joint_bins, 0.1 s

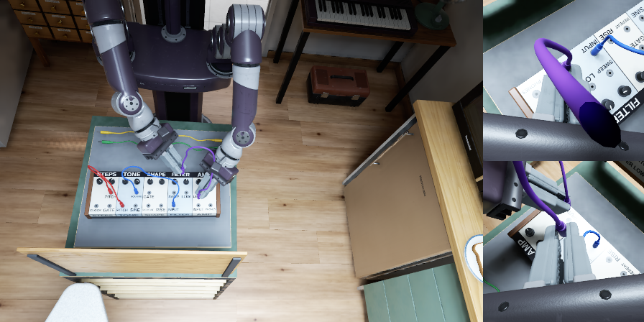R joints -18 28 -12 116 75 25 75, 518 59 210, 44 58 -69, 84 -54 9, 9. L joints 6 43 -25 122 77 31 66, 562 128 140, 50 -45 -74, -67 -74 -1, 8. Torso joints 691. Base. Camera 925 106 1111, -43 13 -89, 1 99 14

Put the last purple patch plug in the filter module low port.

127 135 131 125 133 128 125 0 128 131 129 127 132 128 125 0 128 128 128 128
